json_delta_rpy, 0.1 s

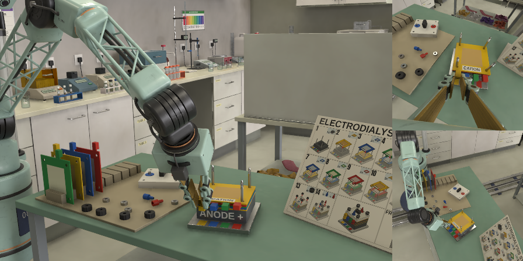R 830 -345 939, 8 57 -81, 99 -14 0, 16. Base. Camera 1005 -1465 1397, -15 96 -23, 99 15 -3

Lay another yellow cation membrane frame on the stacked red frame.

{"arm": {"grip": 0.15}}
